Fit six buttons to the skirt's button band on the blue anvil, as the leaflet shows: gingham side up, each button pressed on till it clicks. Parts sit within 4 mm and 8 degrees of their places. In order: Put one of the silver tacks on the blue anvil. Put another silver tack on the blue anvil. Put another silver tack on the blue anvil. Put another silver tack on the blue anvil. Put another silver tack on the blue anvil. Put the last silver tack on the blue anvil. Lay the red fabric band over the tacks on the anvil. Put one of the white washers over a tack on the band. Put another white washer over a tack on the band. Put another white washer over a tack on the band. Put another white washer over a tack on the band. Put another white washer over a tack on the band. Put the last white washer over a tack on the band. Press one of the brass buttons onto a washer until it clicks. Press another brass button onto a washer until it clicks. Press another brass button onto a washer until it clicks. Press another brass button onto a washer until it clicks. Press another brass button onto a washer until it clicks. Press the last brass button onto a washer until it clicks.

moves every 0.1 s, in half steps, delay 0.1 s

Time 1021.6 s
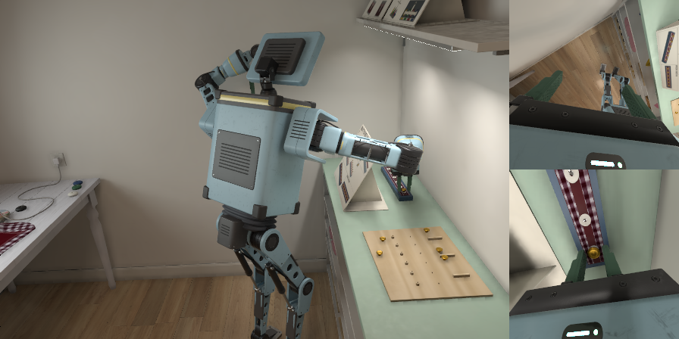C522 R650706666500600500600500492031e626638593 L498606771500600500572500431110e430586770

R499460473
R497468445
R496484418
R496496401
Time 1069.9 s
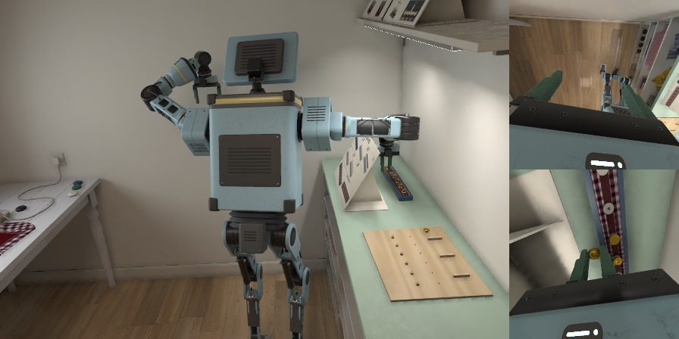C522 R642698707500600500600500491021e638623632 L431606755500600500597500477110e373586720

hold
hold
R512500518
R527500537500498500500
R539502550
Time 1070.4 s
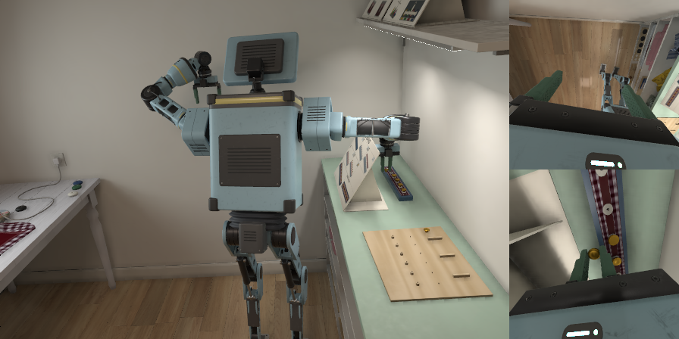C522 R644698710500600500600500491021e638626636 L431606755500600500597500477110e373586720

R545502557500496498500
R539500550
R527500537
R515500519
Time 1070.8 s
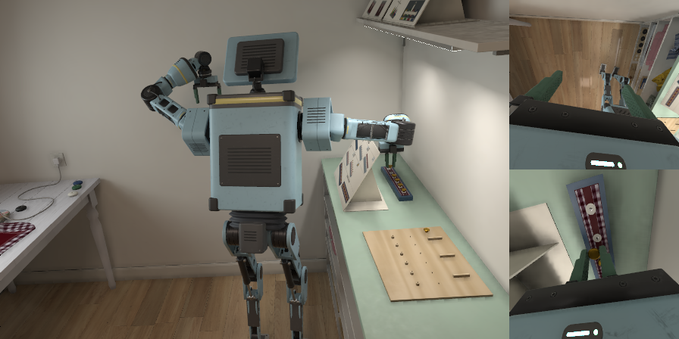C522 R652699721500600500600500493021e637632647 L431606756500600500597500477110e373586720

hold
hold
hold
R500500500
hold
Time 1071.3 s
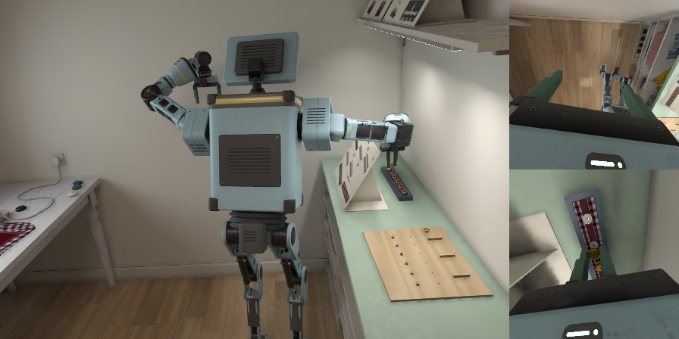C522 R653699722500600500600500493021e637632647 L431606756500600500597500477110e373586720

R500510498
R499526496
R497534497
R498526499
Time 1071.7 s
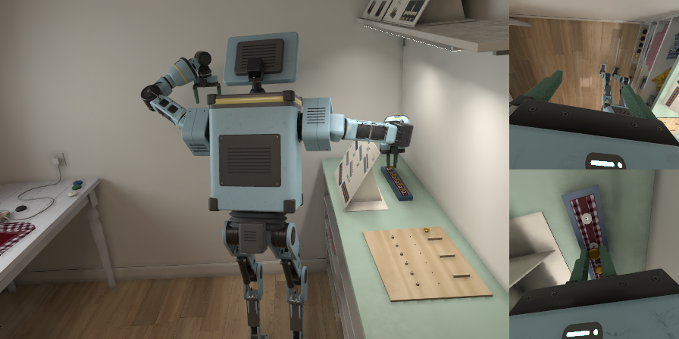C522 R653703722500600500600500494021e637634647 L431606756500600500597500477110e373586720

R500520498
R502516500502500500500
R502514500
R500514500
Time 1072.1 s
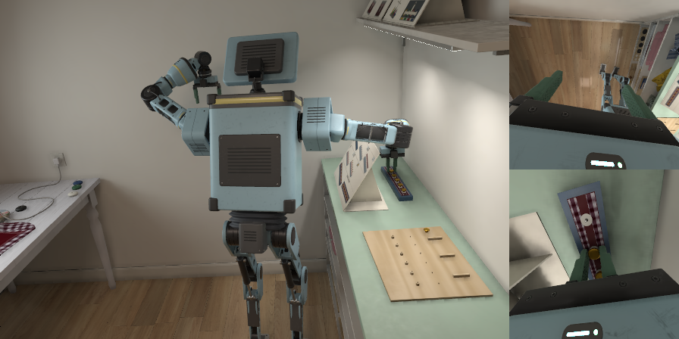C522 R653707722500600501600500494021e636635647 L431606755500600500597500477110e373586720

R500514498
R500514498
hold
hold
R500506500
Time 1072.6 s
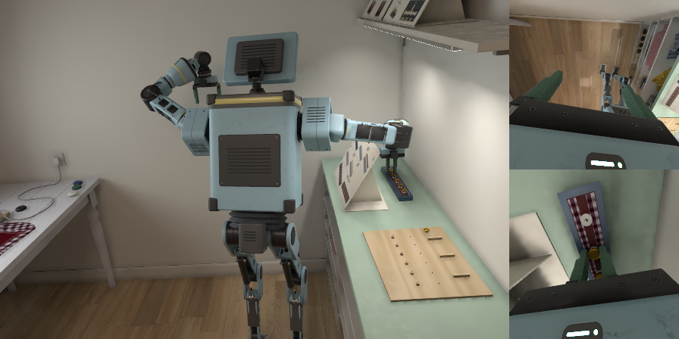C522 R653707721500600501600500493021e636635647 L431606755500600500597500477110e373586720

R500500500499500502511
R500498500
R500498500500500500500
R500498500
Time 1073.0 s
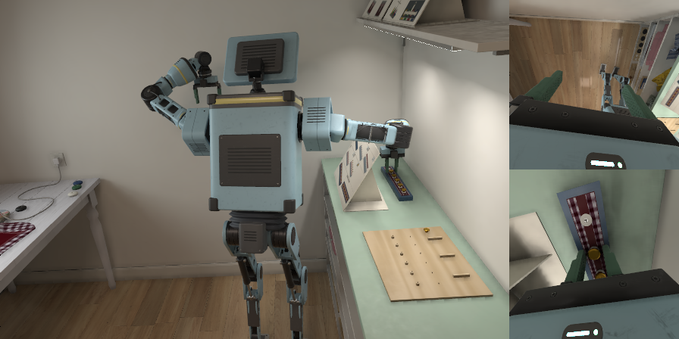C522 R653707722500600500600501494032e636635648 L431606756500600500597500477110e373586720

hold
hold
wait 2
R500482500
R497466497
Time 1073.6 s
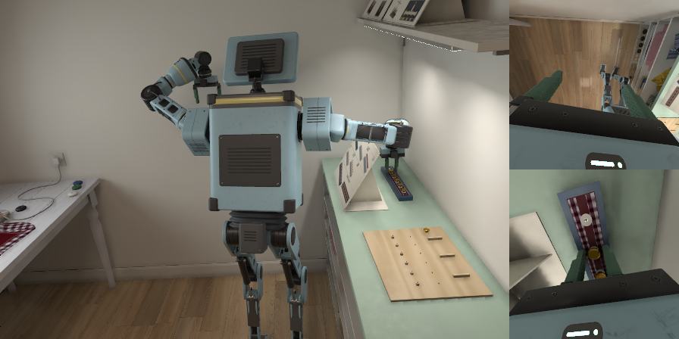C522 R653705721500600500600500494032e636634647 L431606756500600500597500477110e373586720

R485462481
R469472464
R460486452
R456498447500502500500
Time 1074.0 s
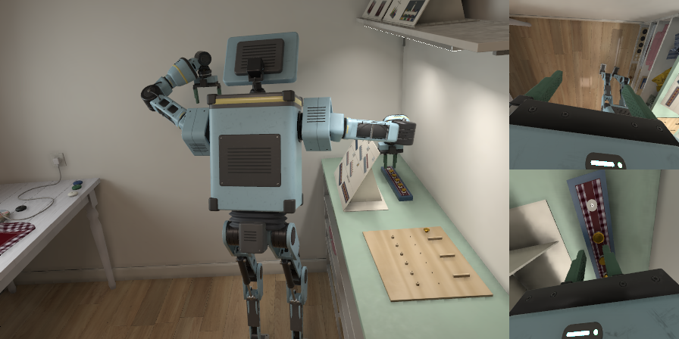C522 R647699715500600501600500494032e638628639 L431606755500600500597500477110e373586720

R463504456
R474502469
R486502485499500502500
hold
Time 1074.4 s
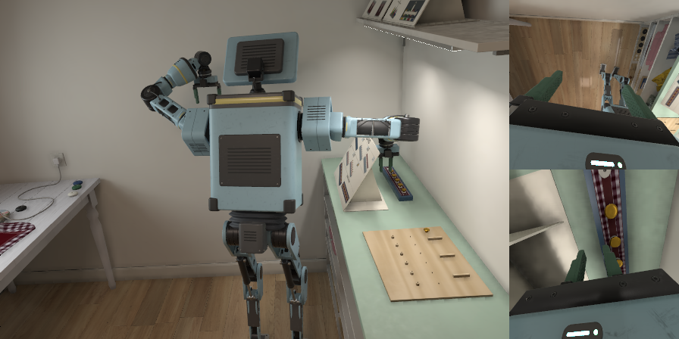C522 R641699708500600501600500493032e638624633 L431606755500600500597500477110e373586720

hold
hold
B500500499
B499500493
B498499482
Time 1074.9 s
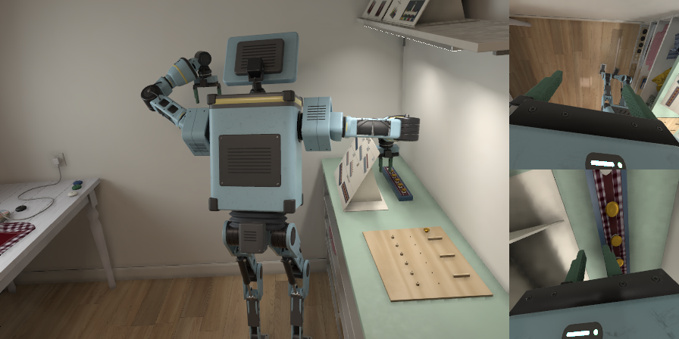C522 R641700707500600500600500492032e638624632 L431606756500600500597500477110e374586721

B496497469
R501500498 B494497457
B493496447
B492496439
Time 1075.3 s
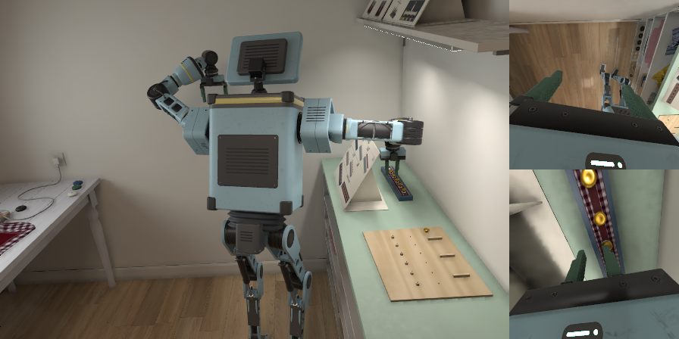C522 R648700689500600500598500482032e636624611 L444606759500600500594500467110e385586732

B491496433
B490495427
B490495424
B490495425
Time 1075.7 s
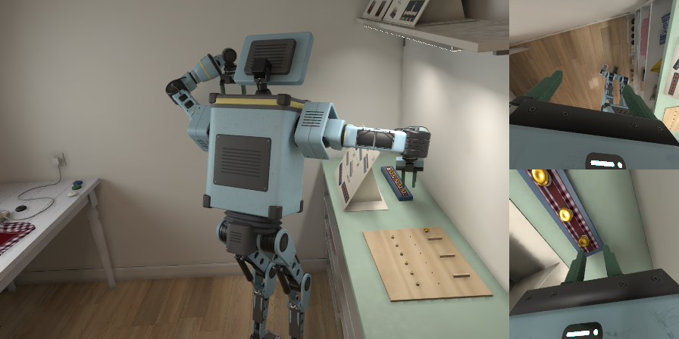C522 R655700650500600500592500462032e627624576 L470606762499600500585500448110e408586749

B490495427
B491495432
B492496438
B493497447
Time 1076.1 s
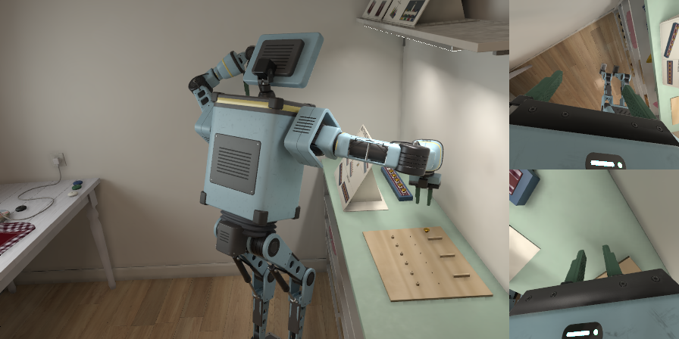C522 R653700610500600501582500442032e610624544 L498606759499600500572500430110e433586759

B494497457
B496498469
B497499481
hold
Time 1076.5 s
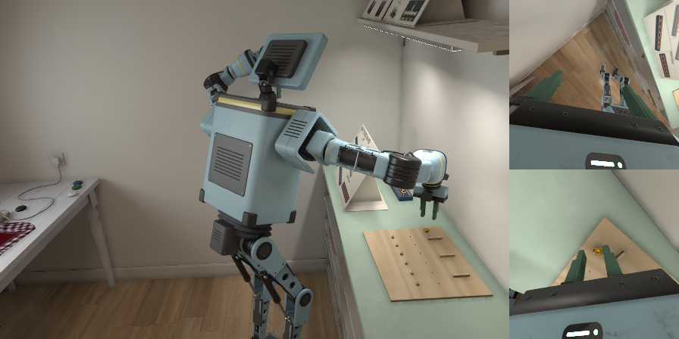C522 R648700588500600501574501433032e600624531 L513606755499600500562501422110e445586763

hold
hold
hold
hold
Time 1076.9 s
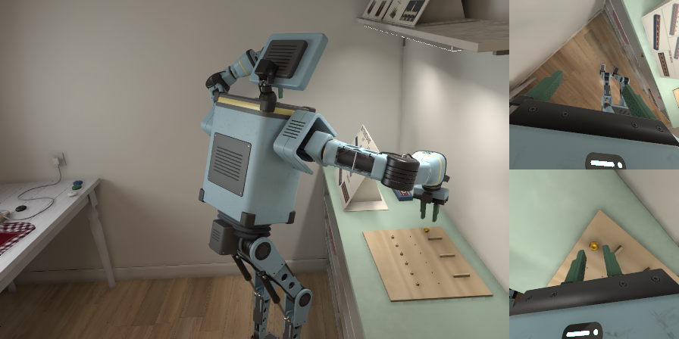C522 R648700588500600500574500433032e600624531 L513606755500600500562500422110e445586763

hold
hold
R500502500
R494516498
R491532495
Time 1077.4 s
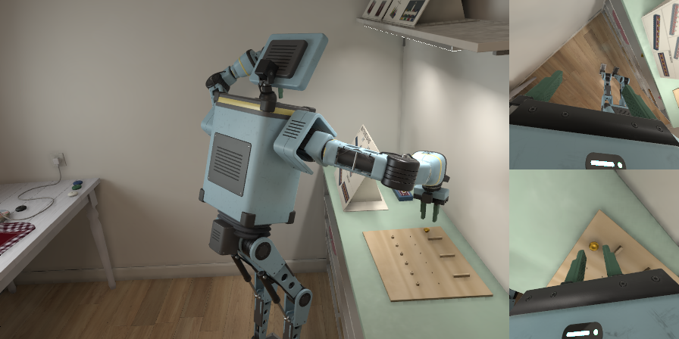C522 R647702587500600500574500433032e600624531 L513606755500600500562500422110e445586763

R492542494
R495542496
R496534499
R500524500
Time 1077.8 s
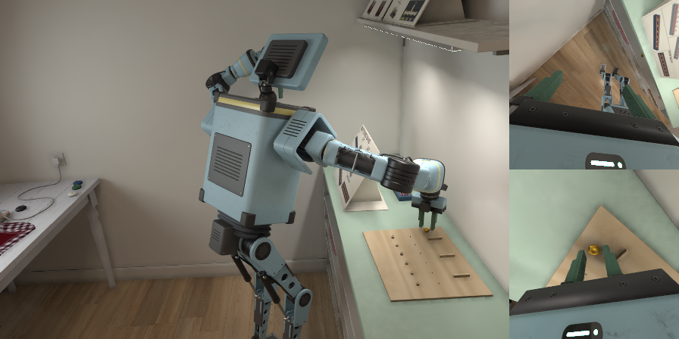C522 R646710587500600500574501433032e600626531 L513606755500600500562500422110e445586763

R500514500
hold
hold
R500500500500500500469
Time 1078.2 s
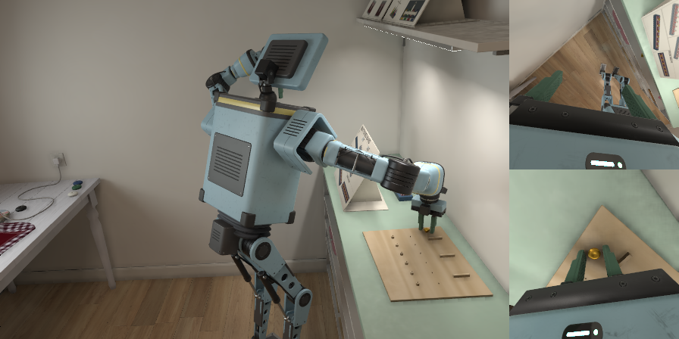C522 R646711587500600500574500433029e600627532 L513606755500600500562500422110e445586763

hold
hold
hold
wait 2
R500482500
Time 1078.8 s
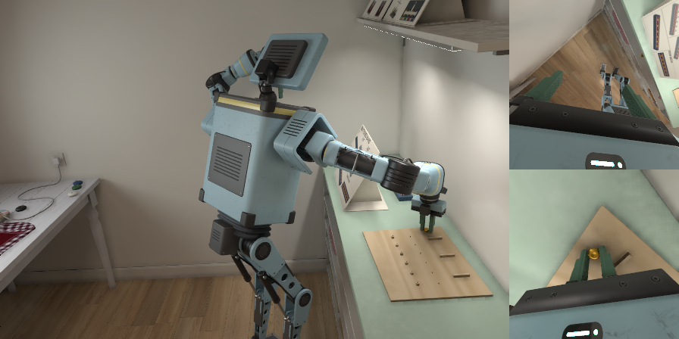C522 R646711587500600500574500433021e600627532 L513606755500600500562500422110e445586763

R500462500
R500448497
R498444493498500499500
R495458483498502499500
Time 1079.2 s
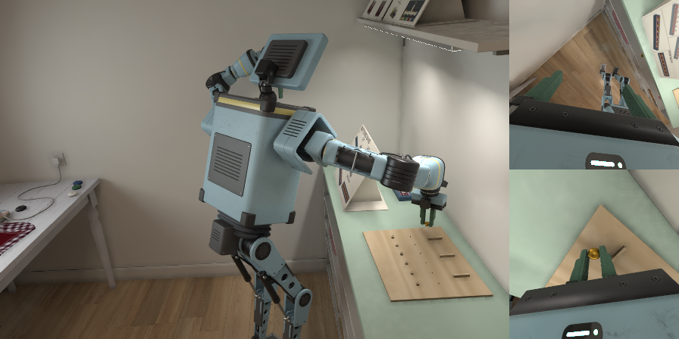C522 R646701586501600500574500433021e599622529 L513606755500600500562500422110e445586763

R493478477500504500500
R494494482
hold
hold
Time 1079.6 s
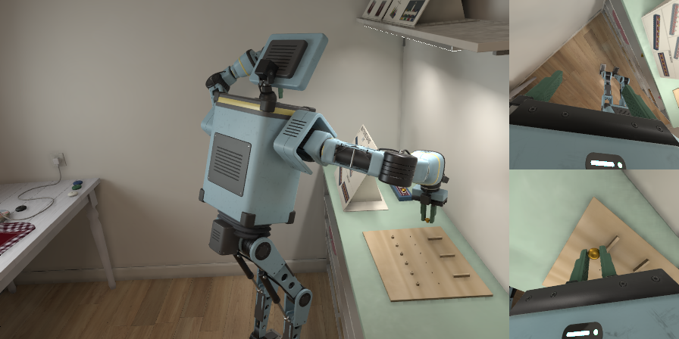C522 R645698583501600500573500431021e597619527 L513606755500600500562500422110e445586763

hold
B501501504
B504504517
B509508534
B513512549
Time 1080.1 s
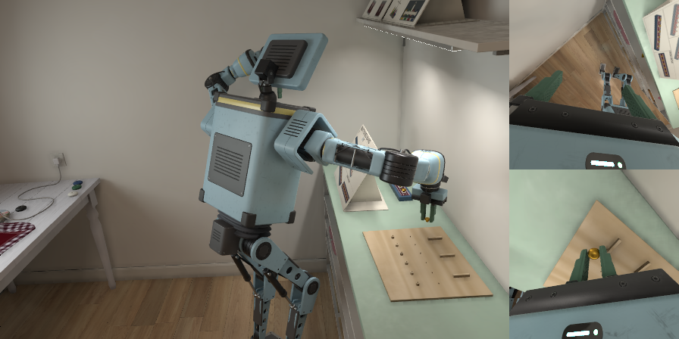C522 R648699593501600501576500435021e602619535 L506606758500600501566501425110e439586763

B515515559
B516516565
B515515563
B513514556
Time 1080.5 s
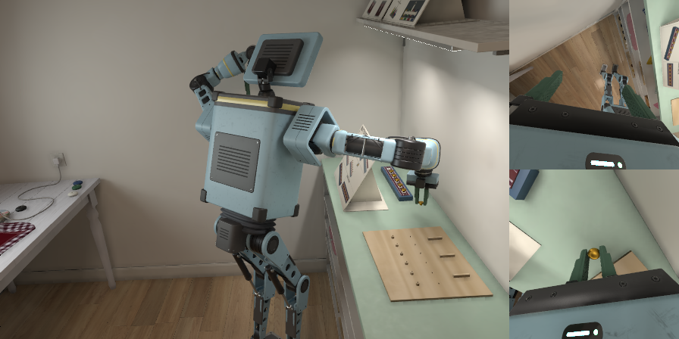C522 R652698633500600500587500451021e619619567 L483606769500600500579500439110e415586760

B511511545
B507507529
B503503513
B503501511
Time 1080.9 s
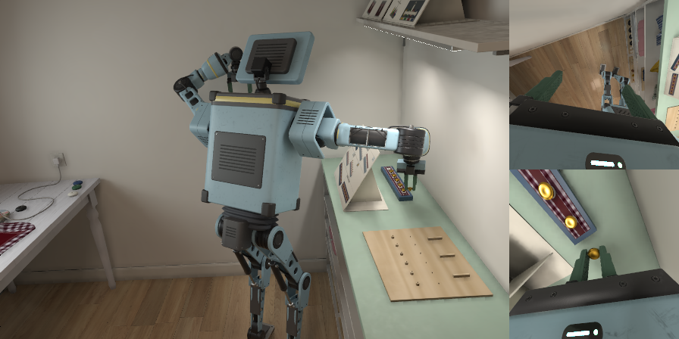C522 R652698653501600500591499459021e625619585 L470606773500600500585500447110e403586757

B507503524
B513506541
B518508554
B520509562
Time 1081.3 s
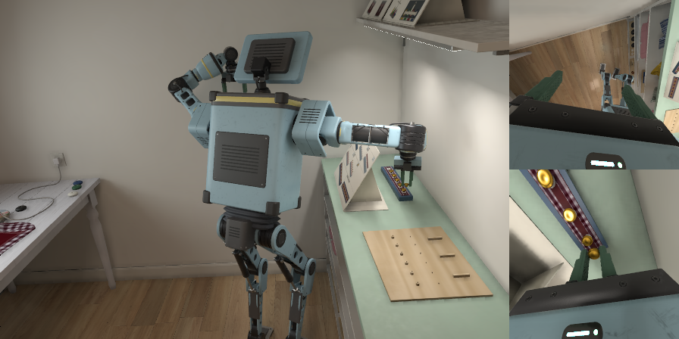C522 R651698671500600501595500468021e632619605 L459606773499600500589501455110e392586752

B520509565
B519509561
B516508551
B512506538
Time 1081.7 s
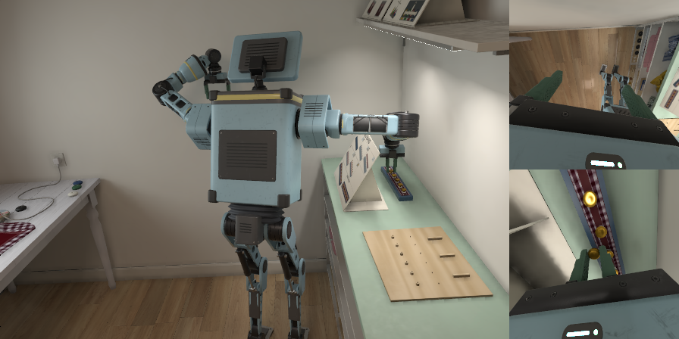C522 R644699711500600500599500486021e638619641 L437606775500600500596500472110e376586741

B507503522
hold
hold
hold
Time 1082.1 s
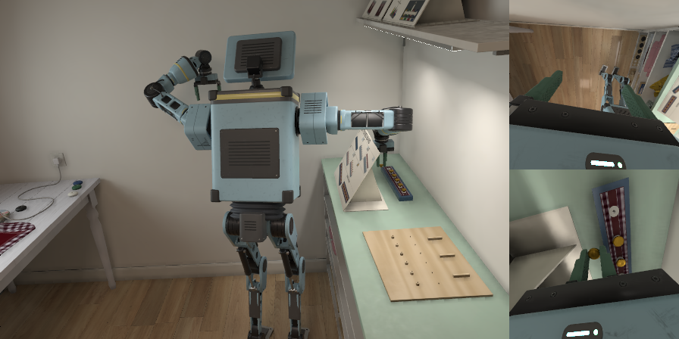C522 R641698722500600500600500492021e638619648 L430606774500600500597500478110e372586738

hold
hold
hold
hold
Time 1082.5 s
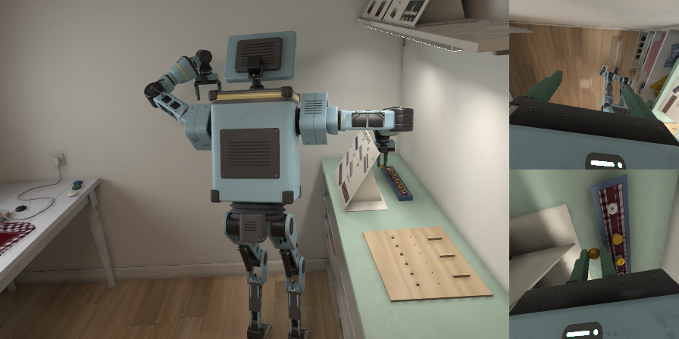C522 R641698722500600500600500492021e638619648 L430606774500600500597500478110e372586738

R516500515
R530500532500498500500
R543502545
R549502550500498500500
